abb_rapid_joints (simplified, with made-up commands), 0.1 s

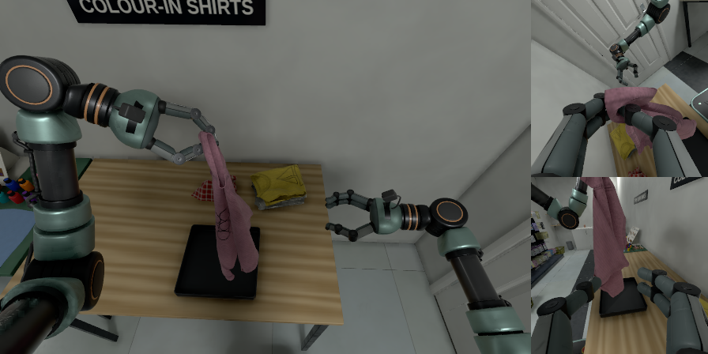R joints 1 29 97 107 -79 10, 463 -162 1186, 16 97 -19, 99 -17 0, 50, tips 0 -34 146, 12 33 147, -12 33 147. L joints 37 18 116 90 -107 13, 462 98 1412, 4 -87 -50, -68 34 -65, 0, tips 0 2 141, 12 -5 144, -12 -7 145. Torso joints 945. Base. Head 0 49. Camera 132 -1 1703, 66 0 -75, 0 -100 0
T_ROB_R: MoveAbsJ [1.3,29.2,97.4,106.8,-78.6,10.3], v10, fine, tool0;
T_ROB_R: g_MoveTo 49.8;
T_ROB_R: Set_thumb [0.0,-34.0,145.7];
T_ROB_R: Set_index [11.5,32.7,146.6];
T_ROB_R: Set_middle [-11.5,33.0,146.9];
T_ROB_L: MoveAbsJ [36.5,17.8,116.3,89.6,-107.4,12.6], v10, fine, tool0;
T_ROB_L: g_MoveTo 0.0;
T_ROB_L: Set_thumb [0.0,2.1,141.4];
T_ROB_L: Set_index [11.5,-5.3,144.4];
T_ROB_L: Set_middle [-11.5,-7.2,145.2];
Set_torso [944.7];
Set_base [0.0,0.0,0.0];
Set_head [-0.1,48.8];

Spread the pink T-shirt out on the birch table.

T_ROB_R: MoveAbsJ [0.3,28.6,98.0,106.2,-77.9,10.2], v40, fine, tool0;
T_ROB_R: g_MoveTo 50.3;
T_ROB_R: Set_thumb [0.0,-34.3,145.7];
T_ROB_R: Set_index [11.5,33.1,146.7];
T_ROB_R: Set_middle [-11.5,33.3,146.9];
T_ROB_L: MoveAbsJ [36.5,18.0,116.3,89.8,-107.3,4.0], v10, fine, tool0;
T_ROB_L: Set_thumb [0.0,-14.4,131.4];
T_ROB_L: Set_index [11.5,9.3,136.4];
T_ROB_L: Set_middle [-11.5,10.7,136.1];
